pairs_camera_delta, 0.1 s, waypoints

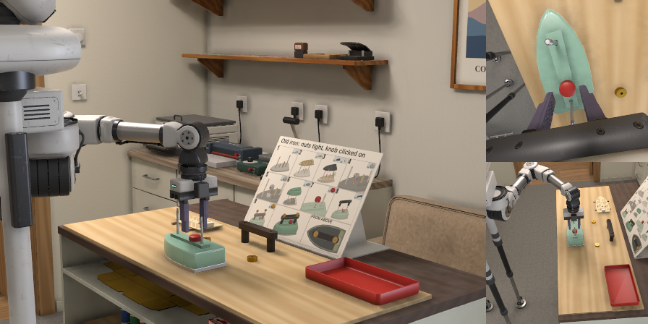R -120 158 1861, 0 99 16, 80 -10 59, 42. Base. Camera 580, 0 -99 -17

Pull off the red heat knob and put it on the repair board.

position x=+1 y=+12 z=+3 rotation rx=+0.2 ry=+0.1 rz=-0.2 | base forward=+0 left=+0 turn_left=+0.0
